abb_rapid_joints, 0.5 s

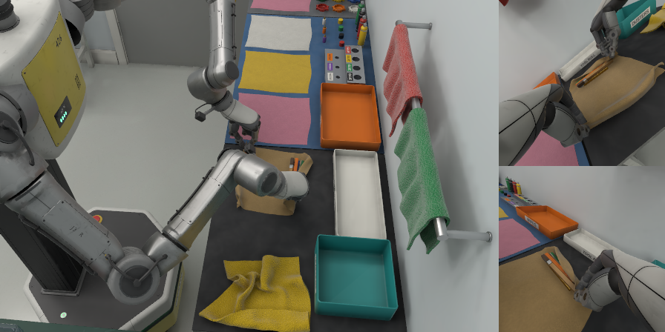R joints 35 22 -40 101 32 -72 44, 646 -26 45, -14 27 -95, 95 29 -5, 0, tips 17 43 133, 19 57 134, 7 48 68, -11 46 60. L joints 75 55 -97 121 -150 63 -84, 525 155 33, 2 0 -100, -99 12 -2, 0, tips 17 -43 132, 18 -58 133, 7 -49 67, -11 -46 60. Torso joints 702. Base. Camera 608 -766 1036, -5 64 -77, 100 7 0
T_ROB_R: MoveAbsJ [34.6,22.3,-40.3,100.8,32.0,-71.9,44.4], vmax, fine, tool0;
T_ROB_R: g_MoveTo 0.0;
T_ROB_R: Set_thumb [17.4,43.2,133.3];
T_ROB_R: Set_index [18.8,57.5,134.4];
T_ROB_R: Set_middle [6.9,48.4,68.2];
T_ROB_R: Set_ring [-10.9,46.3,60.1];
T_ROB_L: MoveAbsJ [74.6,55.1,-96.7,120.5,-150.0,63.2,-83.6], vmax, fine, tool0;
T_ROB_L: g_MoveTo 0.0;
T_ROB_L: Set_thumb [17.4,-42.9,132.5];
T_ROB_L: Set_index [17.9,-58.3,133.1];
T_ROB_L: Set_middle [6.7,-48.7,67.5];
T_ROB_L: Set_ring [-11.5,-46.2,60.1];
Set_torso [702.4];
Set_base [0.0,0.0,0.0];

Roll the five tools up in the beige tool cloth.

T_ROB_R: Set_thumb [19.0,57.1,128.1];
T_ROB_R: Set_index [20.5,44.3,128.7];
T_ROB_R: Set_middle [6.9,47.9,68.5];
T_ROB_R: Set_ring [-10.8,46.0,60.2];
T_ROB_L: g_MoveTo 0.3;
T_ROB_L: Set_thumb [18.4,-54.0,128.5];
T_ROB_L: Set_index [19.8,-49.2,129.3];
T_ROB_L: Set_middle [6.6,-48.7,67.3];
T_ROB_L: Set_ring [-11.5,-46.2,60.0];
Set_base [0.0,-0.1,0.0];
